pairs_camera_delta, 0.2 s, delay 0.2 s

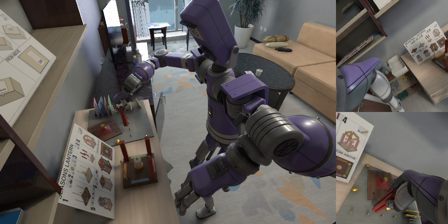R -298 -13 1155, 5 77 64, -100 0 7, 18, tips 14 29 124, 24 61 126, 6 62 125, -10 42 56. L 85 197 433, 4 77 63, 97 -17 15, 96, tips 15 12 123, 21 -106 124, 4 -106 125, -13 -107 122. Base. Camera 893, -4 -77 -63

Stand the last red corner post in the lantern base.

R: position x=+1 y=-32 z=-54 rotation rx=-0.3 ry=-4.3 rz=-3.4 grip=-15 thumb thumb_x=+3 thumb_y=+26 thumb_z=-9 index index_x=-3 index_y=-15 index_z=-5 middle middle_x=+0 middle_y=-12 middle_z=-5 ring ring_x=+0 ring_y=+0 ring_z=+0 | L: position x=+0 y=+0 z=+0
